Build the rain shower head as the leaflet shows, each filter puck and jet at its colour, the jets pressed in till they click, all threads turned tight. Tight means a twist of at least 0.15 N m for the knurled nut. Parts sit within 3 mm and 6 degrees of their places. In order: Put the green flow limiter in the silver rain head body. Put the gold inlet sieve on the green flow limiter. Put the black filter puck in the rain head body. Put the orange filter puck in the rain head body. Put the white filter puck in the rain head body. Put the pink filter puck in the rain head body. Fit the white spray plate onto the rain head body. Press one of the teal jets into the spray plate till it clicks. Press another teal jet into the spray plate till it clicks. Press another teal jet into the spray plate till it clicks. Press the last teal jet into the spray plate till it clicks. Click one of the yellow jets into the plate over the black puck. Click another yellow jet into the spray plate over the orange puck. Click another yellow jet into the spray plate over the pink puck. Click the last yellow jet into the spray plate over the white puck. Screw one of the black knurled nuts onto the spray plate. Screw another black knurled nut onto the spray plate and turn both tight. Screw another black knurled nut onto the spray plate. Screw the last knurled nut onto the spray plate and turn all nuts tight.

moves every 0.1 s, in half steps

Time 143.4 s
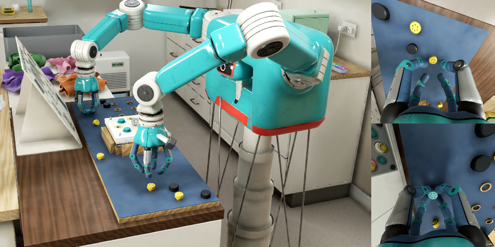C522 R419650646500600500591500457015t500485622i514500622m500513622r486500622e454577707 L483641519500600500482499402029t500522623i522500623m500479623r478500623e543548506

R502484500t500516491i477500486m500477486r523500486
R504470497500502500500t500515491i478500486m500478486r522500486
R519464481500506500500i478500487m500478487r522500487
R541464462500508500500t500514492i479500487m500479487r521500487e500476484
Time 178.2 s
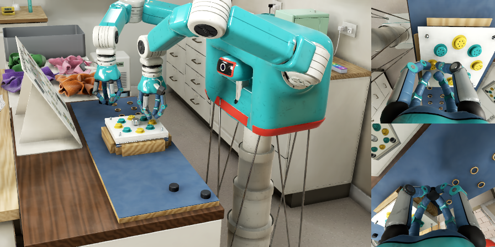C522 R441633625500600500588500547018t500485622i515500622m500516622r484500622e453569695 L479634595500600500460500409021t500518623i517500623m500483623r483500623e517546544

R521480406498468500500e501494411 L522486412500476500500i509500500m500491500
R518486417498468500500e505498421 L524492402498478500500
R515492435498468502500e505506437 L526496401498478500500
R513498452498470500500e505508451 L528500399500476500500
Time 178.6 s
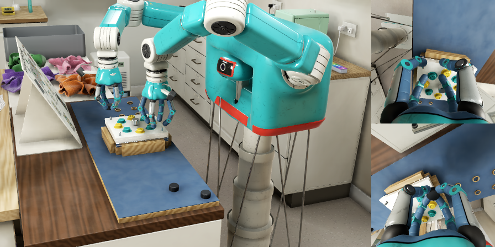C522 R445630607500600500574500567018t500485622i515500622m500516622r484500622e454569678 L483632575499600500476500403037t500526623i525500623m500475623r475500623e526541529

R506500475500482500500 L528506399500478500500
R503498492 L526508399500478500500
L526508399498478500500
R502496502 L526510399498476500500t500499500i499500500m500501500r501500500
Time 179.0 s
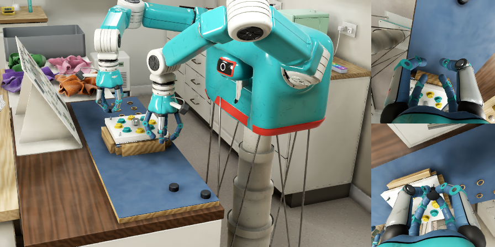C522 R446631603500600500568500573018t500485622i515500622m500516622r484500622e455570675 L489634553499600500493500400038t500526623i526500623m500474623r474500623e538542515

L526512399500478500500t500495498i493500498m500507498r507500498
L526514401500478498500t500498500i498500500m500502500r502500500
L525514407500478500500
L522516414500478500500i502500501
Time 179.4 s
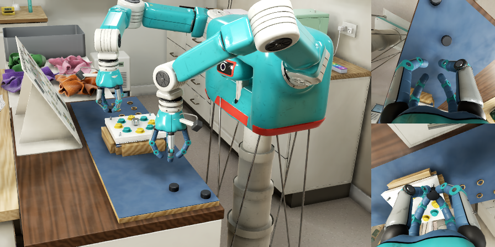C522 R446630603500600500569500573018t500485622i515500622m500516622r484500622e455569675 L494637534500600500508500400032t500523623i522500623m500478623r478500623e550545504

L519516433498478500500
L513514452498478500500m500499500
L506506475500486500500
hold
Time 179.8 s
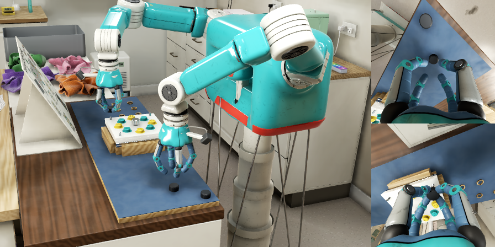C522 R446630603500600500569500573018t500485622i515500622m500516622r484500622e455569675 L498641521500600500524500403034t500523623i524500623m500476623r477500623e555547500

hold
hold
hold
L502526502
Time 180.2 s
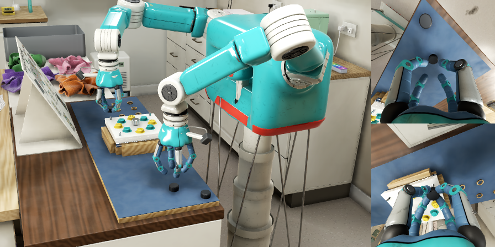C522 R446630603500600500569500573018t500485622i515500622m500516622r484500622e455569675 L497641521500600500524500403034t500523623i524500623m500476623r477500623e555547500

L500552500
L500552500
L500534500t500495500i496500500m500504500r504500500
L502518502i495500500m500505500r505500500
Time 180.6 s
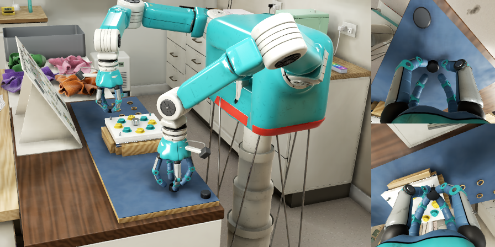C522 R446631603500600500569500573018t500485622i515500622m500516622r484500622e455570675 L497651521500600500524500403032t500522623i523500623m500477623r477500623e551552499

L504508501t500495500i495500500m500505500r505500500
L502502500t500498500r502500500
L502496500t500491496i488500495m500512495r512500495
L502482502t500483491i476500487m500523487r523500487
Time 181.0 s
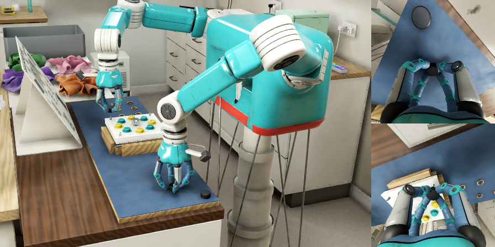C522 R446630603500600500569500573018t500485622i515500622m500516622r484500622e455569675 L497652520500600500524500403021t500517623i517500623m500482623r483500623e550553499

L501468506t500483490i476500485m500524485r524500485
L496462529500504500500t500485492i478500487m500521488r521500488
L492462556500508500500i479500488r520500489
L487462579498510500500
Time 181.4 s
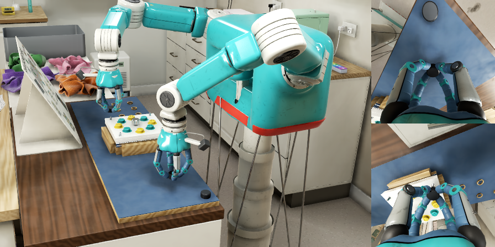C522 R446630603500600500569500573018t500485622i515500622m500516622r484500622e455569675 L496645526499600500521500402018t500515622i516500622m500484622r484500622e550549501

L487464591500510500500
L488466597500510500500r520500488
L488470597500510500500
L486472599500510500500
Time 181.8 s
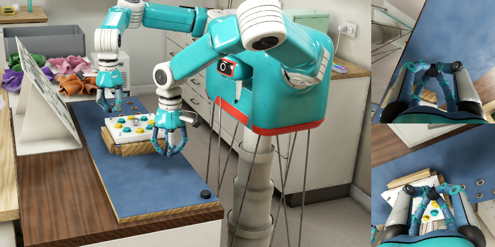C522 R446630603500600500569500573018t500485622i515500622m500516622r484500622e455569675 L493639546499600499514500401018t500515622i516500622m500484622r484500622e541544510

L484472599502510500500
L486474599502510500500e455484563
L486478597500510500500
L487482595500510500500
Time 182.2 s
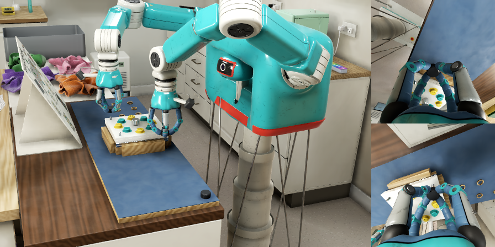C522 R446631603500600500569500573018t500485622i515500622m500516622r484500622e455570675 L490635565500600500507500400018t500515622i516500622m500484622r484500622e531541523

L488484587500510500500
L492492568500510500500
L493496550502508500500
L496498527502506500500
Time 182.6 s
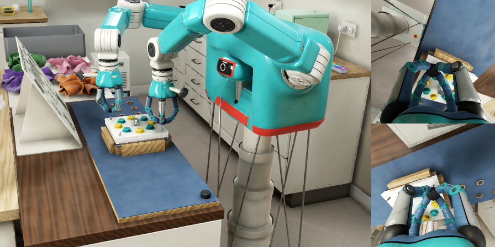C522 R446630603500600500569500573018t500485622i515500622m500516622r484500622e455570675 L487633582500600499500499400018t500515622i516500622m500484622r484500622e524541534

hold
L502498502500500502500
hold
hold
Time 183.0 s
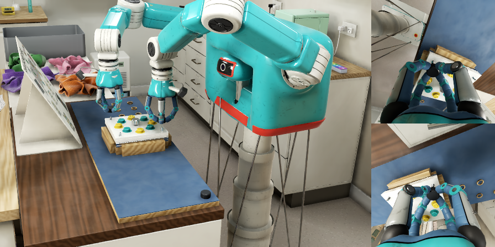C522 R446630603500600500569500573018t500485622i515500622m500516622r484500622e455570675 L486633584500600500498500400018t500515622i516500622m500484622r484500622e524541534

L502512500
L502526500
L502528500
R502500502 L502520500
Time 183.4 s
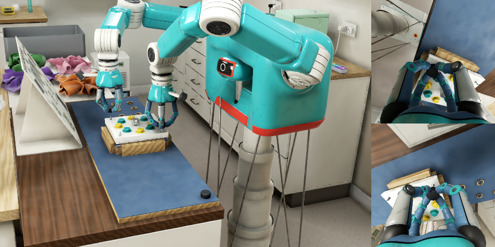C522 R446630603500600500569500573018t500485622i515500622m500516622r484500622e455570675 L486637584500600500498500400018t500515622i516500622m500484622r484500622e522543535

R500510500 L502512500
R500522500 L502510500500508500500
R498526500 L500504500500546500500
R502522502 L500498500498586500500
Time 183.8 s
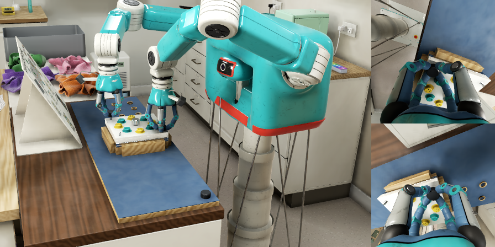C522 R445635603500600500569500573018t500485622i515500622m500516622r484500622e454572675 L486639584500600500485500401018t500515622i516500622m500484622r485500621e522545534

R502514500 L500498498498606500500
R502508502500508500500i477499486m500478486r525499484 L500498498500612502500
R500500502500546500500t500516491i476499486m500477486r525499484 L500498498500612502500
R500498502500588502500e501488496 L500498498500610500500
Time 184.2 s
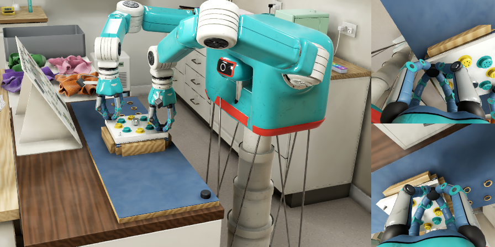C522 R446637603500600500578500563018t500485622i515500622m500516622r485500622e454573675 L486639584500600500418500442018t500515622i516500622m500484622r484500622e521551530

R500498502502608502500i476499485m500477485r526499483 L500498498500612500500
R500498502502612500500 L500498498500612502500
R500498502500614500500 L500498498500612502500
R500498502500612502500i476499485m500477486r525499484e502486498 L500498498498610500500e499514492
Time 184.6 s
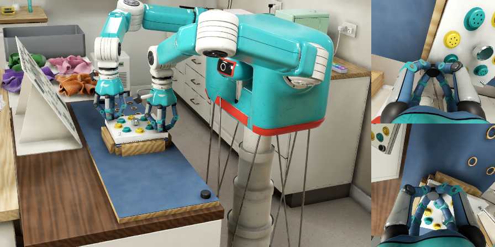C522 R446637603500600500599500486018t500485622i515500622m500516622r485500622e454571674 L486639584500600500402500522018t500515622i515500622m500484622r484500622e520556527

R500498502502610502500 L499498496498610500500
R500498502502612500500 L500498498500610500500
R500498502500612500500e502490498 L499498496500610500500t500486492i480500488m500520489r520500489
R500498502500612500500 L499498496500610502500
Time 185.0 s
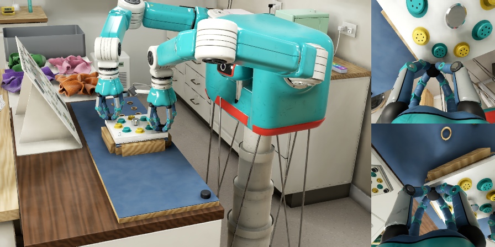C522 R446637603500600500557500418018t500485622i515500622m500516622r485500622e455569674 L486639584500600500449500586018t500515622i515500622m500484622r484500622e520559525

R500498502502612500500e505482493 L499498496498610502500
R500498500502614500500 L499498496498612500500
R500498502502612502500 L499498496498610500500e499512496
R500498502500614502500 L497498496498610500500
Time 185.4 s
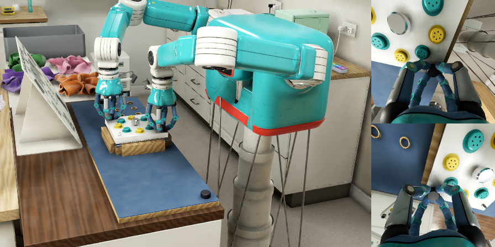C522 R446637603500600500477500403018t500485622i516500622m500516622r485500622e456565672 L487639584500600500528500596018t500515622i515500622m500484622r484500622e520562524

R500498502500612502500 L497496496498610500500
R500496502500612500500e505482493 L497496494500612500500
R500496500502612500500 L497498494500612500500
R500498502502612500500 L497498496498610502500
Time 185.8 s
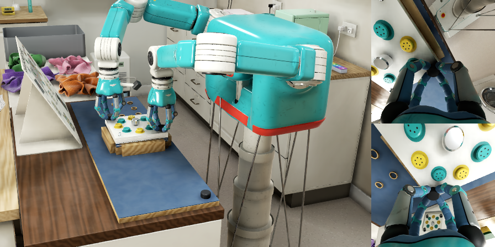C522 R446637603500600500413500451018t500485622i516500622m500516622r485500622e457562671 L487639584500600501590500544018t500515622i516500622m500484622r485500622e520566522

R500498502500612502500e507482495 L497496496498610502500e499506496
R500496502500614502500i477499486r524499485 L497496496498610500500
R500496502500614500500 L497498496498610500500
R500496502500604500500e509480491 L497496496498604502500
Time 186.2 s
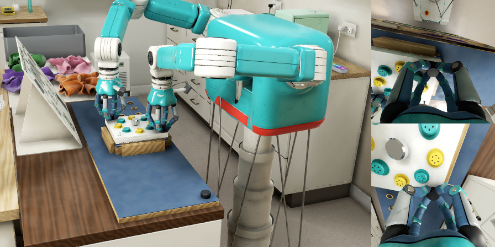C522 R446637603500600500402500522018t500485622i516500622m500516622r485500622e458559670 L487639584500600500597500475018t500515622i516500622m500484622r485500622e520568522

R500496502500566500500 L497496496500566502500
hold
R500496502500504500500
L497496496498500500500t500485492i478500487
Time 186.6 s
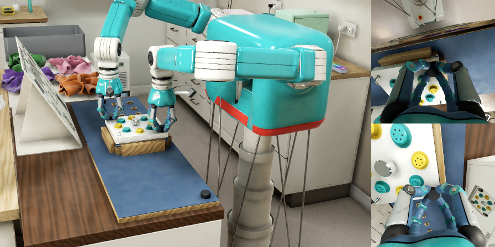C522 R446637603500600499419501558018t500484622i516500622m500515622r485500622e459557669 L487639584500600501580500439018t500515622i516500622m500484622r485500622e520569521

Ri477499486m500478487r524499485
hold
R500496500502502500500t500512494i482499490m500483491r519499490 L497496496500500502500t500489494i483500491m500516492r515500492
R500490502502514500500t500504498i493500497m500494497r507500497 L497490496500514502500t500496499i494500498m500506498r505500498
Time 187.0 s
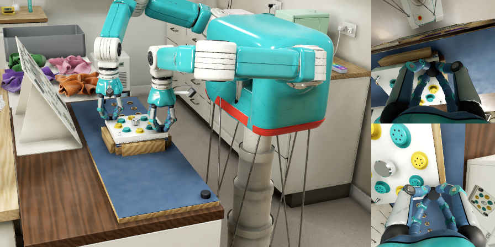C522 R446637603500600499419501558018t500484622i516500622m500516622r485500622e459557669 L487639584500600500579500439018t500515622i516500622m500484622r485500622e520569521

R500486502500518502500t500499500i501500500m500501500r499500500 L498484498498518502500t500501500i501500500m500499500r499500500
R502486502500478502500t500498500i502500500m500502500r498500500 L498484498498478500500t500502500i501500500m500498500r498500500
R502488500498428500500t500498499i502500499m500503499r498500499 L498488500500430500500t500503499i502500499m500497499r497500499e502482502
R502494500498402498500t500497499i503500499m500504499r497500499 L500492500500406502500t500503499i502500499m500497499r496500500
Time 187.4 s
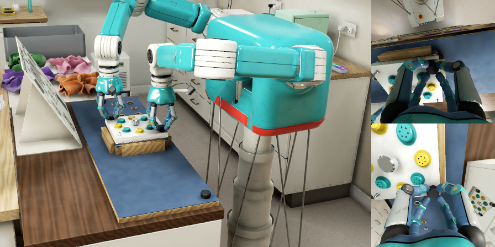C522 R446635603500600500410500545024t500481622i519500623m500518622r482500623e459557670 L486638584500600500588500452024t500519623i520500623m500481622r483500622e520567522

R500498500500396498500t500498500m500503500 L500496500500402502500t500505500i503500499m500496500r495500501
R500498502500396500500t500498501i503500501r496500501e495514505 L502498500500402500500i503500500m500496501r495500501
R502496500500398500500t500498501i503500501m500502501 L502498502502402500500
R504496499500396500500t500498501i503500501m500503501r497500501 L503496504502402500500
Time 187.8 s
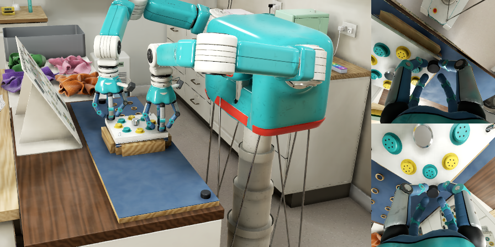C522 R445635603500600500402500479029t500479623i521500622m500521622r479500623e457561671 L486638584500600499599500513032t500523623i523500622m500478622r478500622e520565522

R504498501498396498500t500498500e495516505 L502496502500402500500e501484504
R500498502498398498500m500502501 L502498500500402500500
R502496500500398500500t500499500 L502498502500402500500
R502498500500396500500 L502498502502402500500m500499500
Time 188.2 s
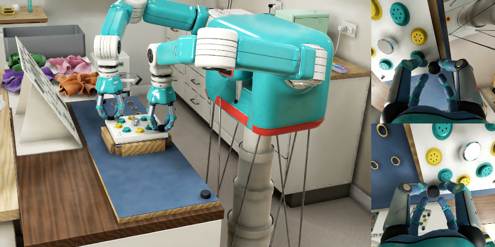C522 R446635603500600500452500412034t500476623i523500623m500524623r477500623e456564673 L486638584500600500558501582033t500523623i523500623m500477623r477500623e520562523

R502498500500398500500e496510503 L502498502502402500500r499500500e501484508
R500498502500398500500 L502496500500402500500
R504496501500398500500 L502496502500404500500
R504498499498398498500e497512505 L502498502500404500500
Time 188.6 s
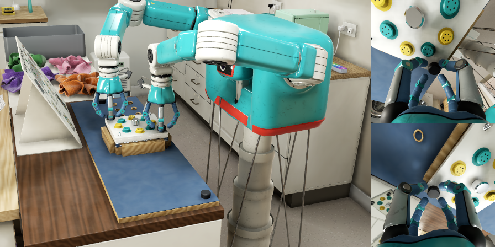C522 R446635603500600500526500403035t500476623i523500623m500524623r477500623e455567673 L486638584500600500489500599034t500523623i523500623m500476623r476500623e520559524

R502498500500398498500 L502498502500402500500
R500496502500398500500 L502496502500402500500
R502498502498396500500e498508502 L502498500500402500500e501482510
R502498500498396498500 L502498500500402500500
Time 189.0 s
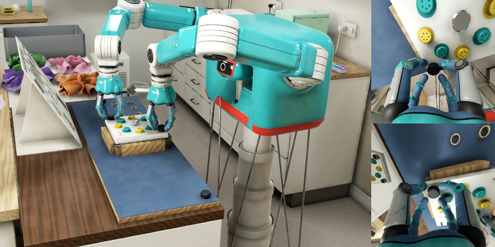C522 R446635603500600500585500447035t500476623i523500623m500524623r477500623e455569674 L486638584500600500426500567034t500523623i523500623m500476623r476500623e521556526

R502496500500396500500 L502496502500402500500
R502496502500398500500 L502498502500402500500
R502498500500402500500t500504500i496500500m500496500r504500500e500504502 L502498502500406500500t500497500i497500500m500504500r503500500
R502502502500424500500m500495500r505500500 L502500502500426500500t500496500r504500500e501484510
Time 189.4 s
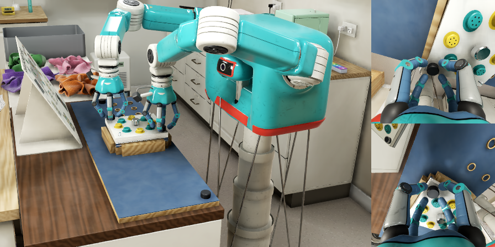C522 R446636603500600500598500519033t500477623i523500623m500523623r477500623e454571674 L486638584500600500400500502033t500523623i523500623m500477623r476500623e521553528

R502502500500448500500t500505500i495500500m500495500r505500500 L502502502500448500500i496500500m500504500
R502502500498460500500i497500500 L502502502500460500500t500496500i496500500m500505500r504500500
R502502502500472500500t500508496i487500494m500487494r513500494 L502502502500472500500i496500500r504500500
R500498502500522500500t500502500i498500500m500497500r502500500 L500500500500520500500t500501500i499500500m500501500r501500500
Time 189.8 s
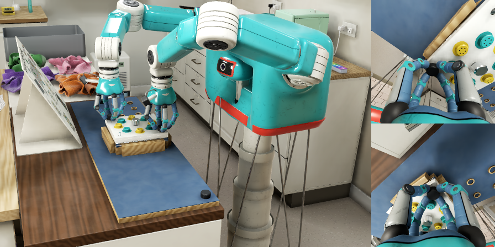C522 R446637603500600500587500549021t500482622i517500622m500517623r483500623e454572674 L486639584500600500404500471023t500518623i519500623m500481623r481500623e521551530

R502498500500574500500t500508497i489500495m500488495r513500494 L500498500500572500500t500493497i488500495m500512494r511500495
R502496502500602500500t500517490i476500485m500476485r525500484 L502498500500596502500t500486492i478500487m500523486r521500487
R500496502500606502500t500523485i468500477m500469477r532500476e502488498 L500496500500602502500t500480487i471500479m500530478r529500480
R500496502500606502500t500519488i473500482m500473481r528500481 L500494500500602500500t500482489i472500481m500529481r527500482
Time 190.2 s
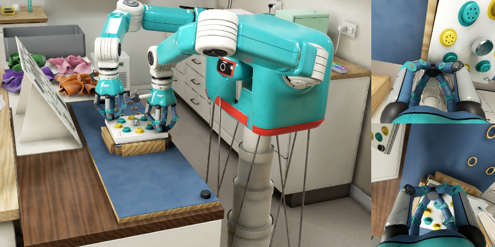C522 R446637603500600500600500496018t500484622i515500622m500515622r484500622e454571674 L486639584500600500403500523018t500515621i516500621m500484622r484500621e520555527

R502494502500606502500t500517490i475500484m500474483r526500483 L500492500500600502500t500479486i469500477m500532476r531500477
R502494502502608500500m500475484e503486495 L500492498500602502500t500475482i465500470m500536469r535500470e501510492
R500494500502608500500 L500492498498602502500
R500494502500606502500 L500492498498602502500m500536470
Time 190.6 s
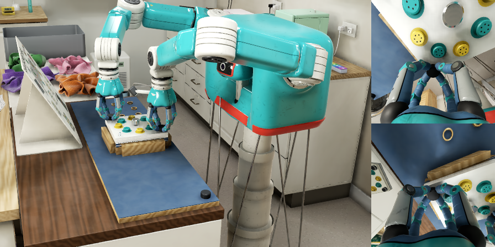C522 R446637603500600500560500420017t500485622i515500622m500515622r485500622e455569673 L486640584500600500453500588016t500515621i515500621m500485621r485500621e520558526

R502494502500606502500e504484497 L500492498500602500500t500476482i466500471
R502494502500606500500t500515491i478500486m500477486r523500486 L498492498500600500500
R502494500500606500500t500517490i475500484m500475484r525500484 L498492498500600502500m500535471r534500471
R500494500502608500500t500515492i478500487m500478487r522500487e505486493 L498492498500602502500e501506494
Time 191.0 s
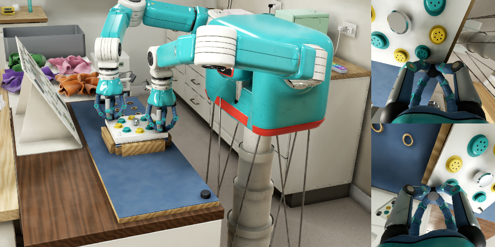C522 R446637603500600499486499401018t500484622i515500622m500515622r485500622e455567673 L487640584500600500526500597016t500515621i515500621m500485621r485500621e520562524

R502494500502606502500t500516491i476500485m500476485r525500485 L497492496498602502500
R502494502500606502500t500512494i483500490m500483490r518500490 L497492496498600502500
R502494502500606500500i483500491m500483491e505482495 L497492496500600500500
R502494502500606500500i482500490m500482490 L497492496500602500500m500536470r535500470
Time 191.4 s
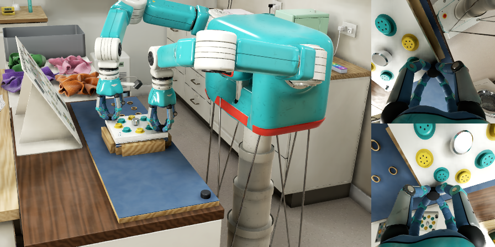C522 R446637603500600500420500440018t500484622i516500622m500515622r484500622e457563672 L487640584500600500585500553016t500515621i515500621m500485621r485500621e520564523

R502494500500606502500t500514492i480500488m500480488r521500488 L497492496500602502500
R502494500500608500500t500511494i484500491m500484491r517500491 L497492496498602502500
R502494500500606500500e507482493 L497492496498600502500e500502498
R500494500502606500500m500484492 L495492497498600502500e500500500
